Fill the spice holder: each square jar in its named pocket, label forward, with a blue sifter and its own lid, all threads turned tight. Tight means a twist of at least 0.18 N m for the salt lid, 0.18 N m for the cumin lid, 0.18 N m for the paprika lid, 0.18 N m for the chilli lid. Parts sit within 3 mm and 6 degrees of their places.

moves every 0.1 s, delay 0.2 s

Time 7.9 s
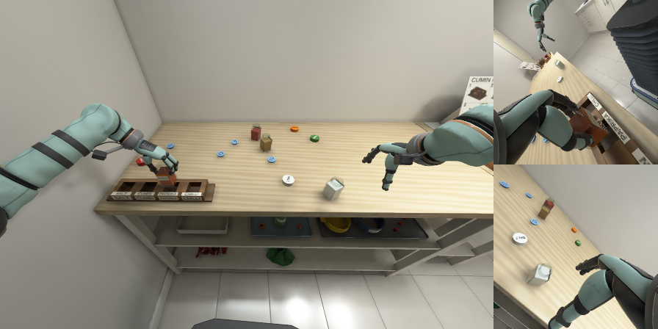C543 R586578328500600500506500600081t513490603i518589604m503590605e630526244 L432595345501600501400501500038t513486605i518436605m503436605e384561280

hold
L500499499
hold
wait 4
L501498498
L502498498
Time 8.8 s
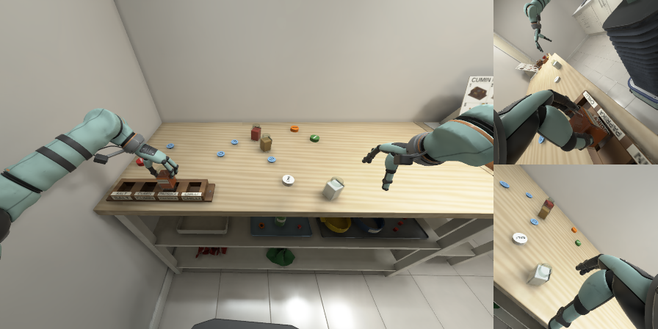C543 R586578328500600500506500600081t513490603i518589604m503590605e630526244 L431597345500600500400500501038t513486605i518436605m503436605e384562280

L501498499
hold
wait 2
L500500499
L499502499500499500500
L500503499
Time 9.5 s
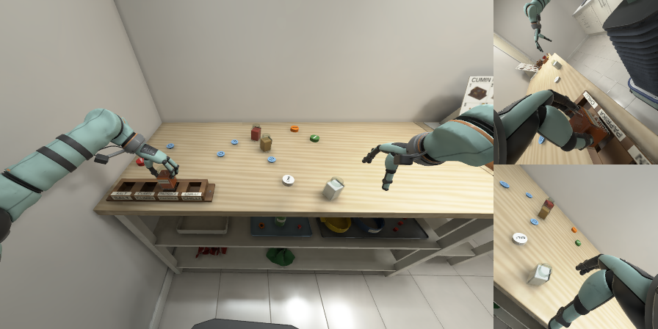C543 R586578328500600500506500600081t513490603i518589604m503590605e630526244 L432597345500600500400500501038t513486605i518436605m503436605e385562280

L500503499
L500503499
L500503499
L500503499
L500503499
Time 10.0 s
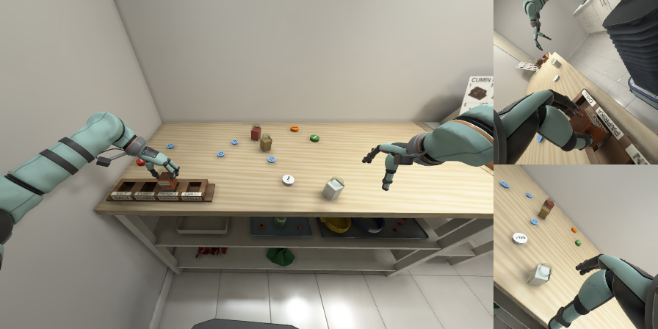C543 R586578328500600500506500600081t513490603i518589604m503590605e630526244 L432600345500600500400500501038t513486605i518436605m503436605e385564279

L500503499
L500503499
L500503498
L500502498
L500502499
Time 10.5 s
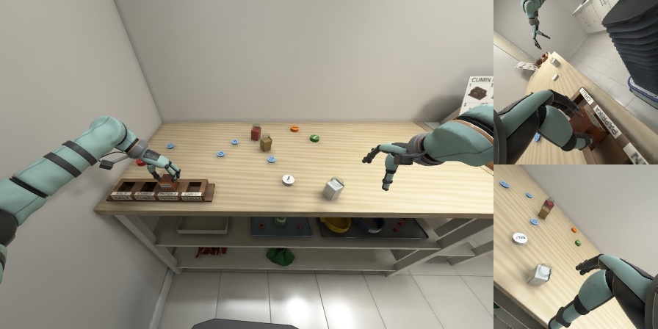C543 R586578328500600500506500600081t513490603i518589604m503590605e630526244 L432603345500600500400500501038t513486605i518436605m503436605e385565279

L500503499
L501503499
L500503499
hold
hold
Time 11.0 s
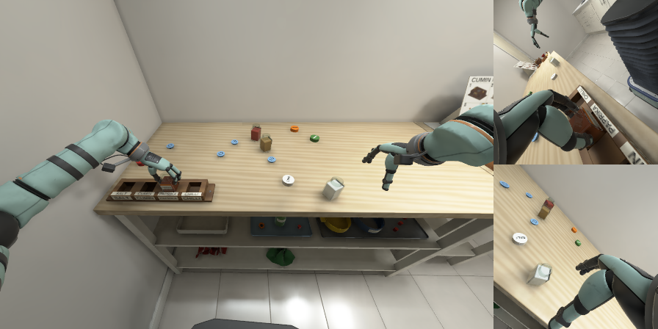C543 R586578328500600500506500600081t513490603i518589604m503590605e630526244 L432605345500600500400500501038t513486605i518436605m503436605e385566279

L500500499t502473493i498517496m501509498
Lt500491498i499506499m500503499
Lt500501500i500499500m500499500
Lt500501500i501499500
Lt500501500i501498500m500498500
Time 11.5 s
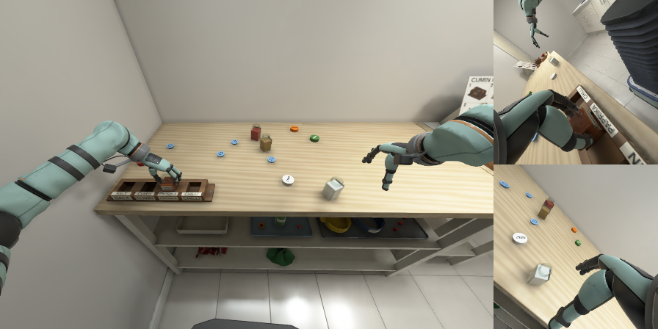C543 R586578328500600500506500600081t513490603i518589604m503590605e630526244 L432606345500600500400500501040t513488604i518435605m503435605e385567279

Lt500502500i501498500m500498500
Lt500506500i500495500m500494500
Lt500509500i500491500m500490500
Lt500506500i499493500m500493500
Li499497500m500497500
R501499500501501500500t500502501i500498501m500497500
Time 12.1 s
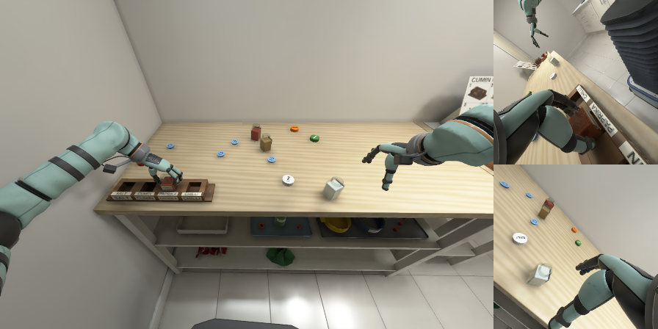C543 R586578328500600500506500600081t513490603i518589604m503590605e630526244 L432606345500600500400500501055t513495605i519427606m503427605e385567279

R508500505501507500500t500508501i500492501m500492500 L500497499t500499500m500501500
R516502511500513500500t500511501i500489501m500488500 L500495499
R525505519500520500500t500507500i500489500m500489500 L500485499
R533507525500527500500t500505500i500496500m500495500 L501474498500498500500
R536507527500530499500t500504500i500498500e491502526 L505465497500491500500
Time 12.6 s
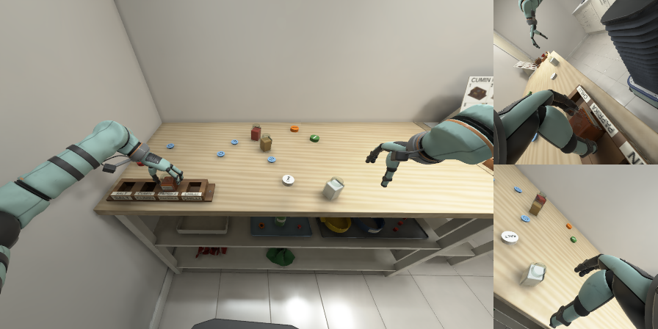C543 R591579332500600500520500598069t513498605i518579606m503580605e629527248 L432604345500600500400500501057t513496605i518426606m503426605e385565279

R537507528500530499500t500518500i500490500m500494500 L508463495500482500500
R537506528501531499500t500505500i500497500m500498500 L510472493500474500500
R537507527501531499500t500499500i500501500m500499500 L511482492500470499500
R536507527501529499500m500502500 L512487492500468499500
R534506525501527499500t500495500 L513489493500468499500
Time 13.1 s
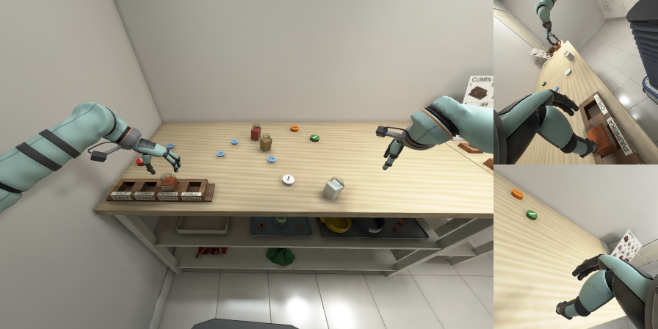C543 R611583348499600499570501571051t513510605i518571606m503574605e623530263 L435588343499600500405499469057t513495605i518426606m503426605e379555273

R527505519501522498500 L513489493500468499500
R518503513501515498500 L513488492500468499500
R509500506501508499500 L513488491500468500500
L513488492500468500500
L513488493500469499500
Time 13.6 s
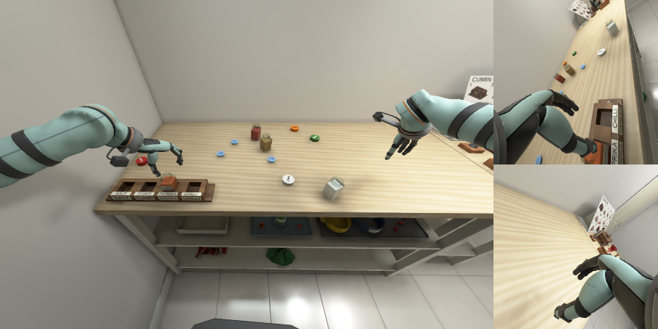C543 R625587359500600500592500538060t513503605i518575606m503576605e615533275 L443583339500600500441500419057t513495605i518426606m503426605e377546269

L512489493500471499500
L509491495500477500500
L506493496500484500500
L503496497500492500500
hold
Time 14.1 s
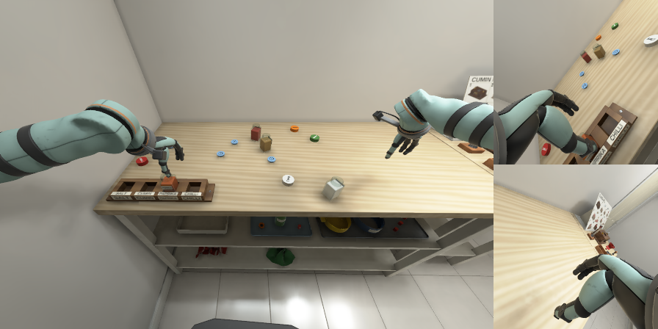C543 R626587359500600500593500537060t513503605i518575606m503576605e615533275 L448578336500600500489500401057t513495605i518426606m503426605e381541276

hold
hold
hold
R501499499
hold
hold
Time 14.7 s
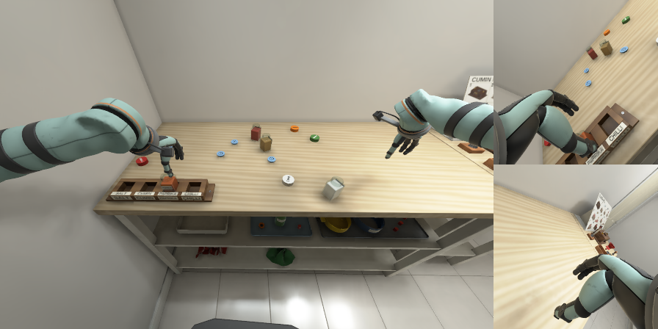C543 R626587359500600500593500537060t513503605i518575606m503576605e615533275 L449577336500600500493500400057t513495605i518426606m503426605e382541277

R500498499
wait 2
B501498504
B504494516
B507489532
B511483547
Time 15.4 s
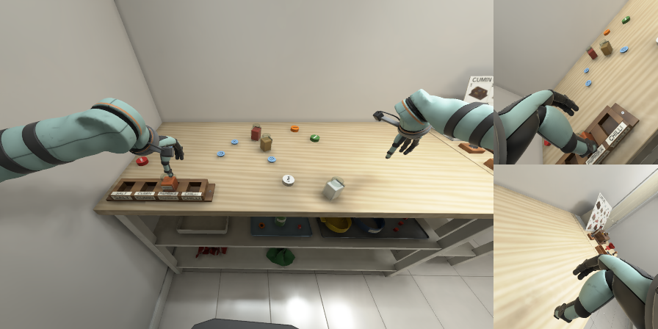C543 R626586359500600500593500537060t513503605i518575606m503576605e615534277 L449577336500600500493500400057t513495605i518426606m503426605e382541276

B514479557
B515477563
B515477565
B514478562
B513481553
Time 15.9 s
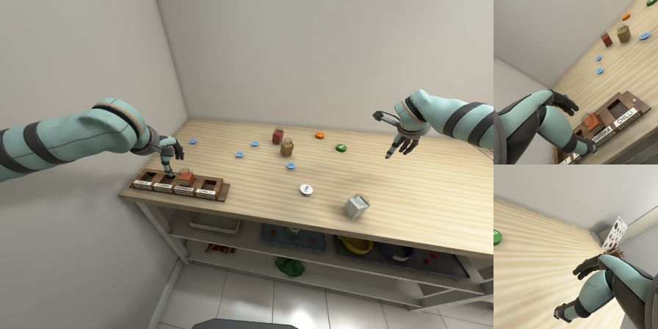C543 R626587359500600500593500537060t513503605i518575606m503576605e614534279 L449578336500600500493500400057t513495605i518426606m503426605e381541274

B510485540
B505491525
B502497512
B503498512
B506496526
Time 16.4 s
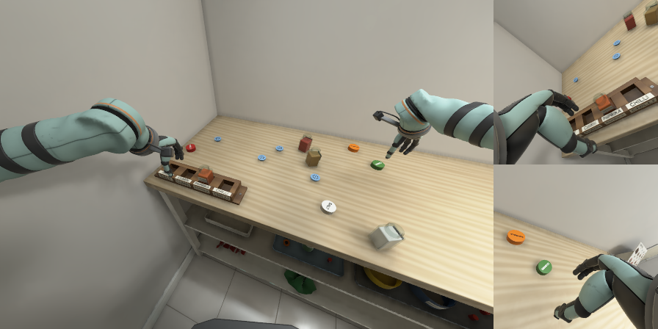C543 R626587359500600500593500537060t513503605i518575606m503576605e614533275 L449577335499600500493500400057t513495605i518426606m503426605e381541276

B509494542
B512492554
B514490562
B515490565
B514490563
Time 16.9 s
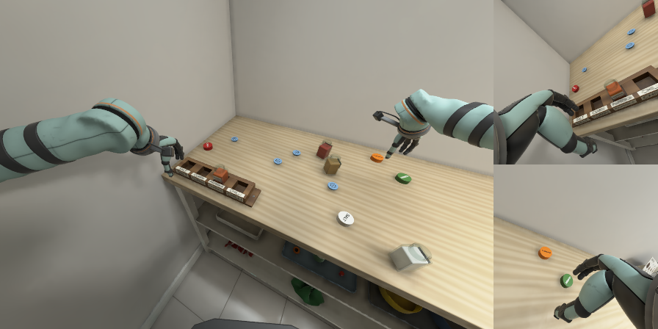C543 R626587359500600500593500537060t513503605i518575606m503576605e614534279 L449578336500600500493500400057t513495605i518426606m503426605e381541275

B512491556
B510493546
B507496532
B504498515
hold
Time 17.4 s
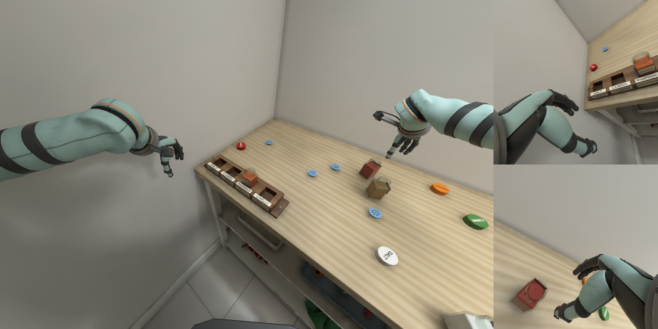C543 R626587359500600500593500537060t513503605i518575606m503576605e614533276 L449577336500600500493500400057t513495605i518426606m503426605e381541276

hold
R497506501 B500500500
R495513504500499500500
R494514506
R495511505
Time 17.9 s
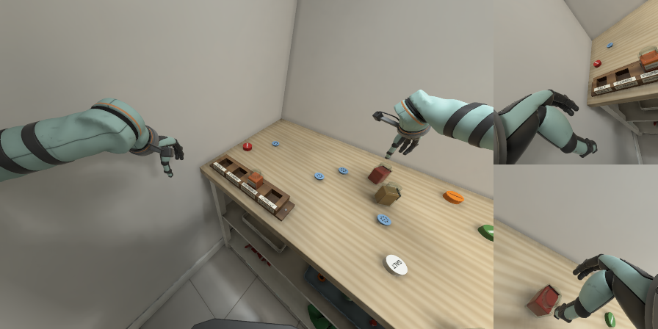C543 R625589360500600500593500537060t513503605i518575606m503576605e614535277 L449577336500600500493500400057t513495605i518426606m503426605e382541277

R497506502
R499502499
hold
hold
hold
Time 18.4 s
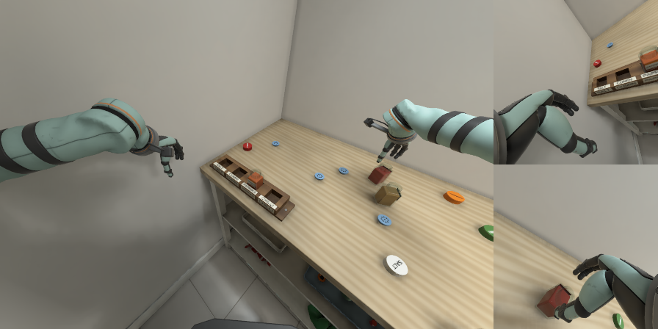C543 R624594362500600500593500538060t513503605i518575606m503576605e613537278 L449577336500600500493500400057t513495605i518426606m503426605e382541277

hold
R503490494
R506485490500501500500
R505494491
R502506494
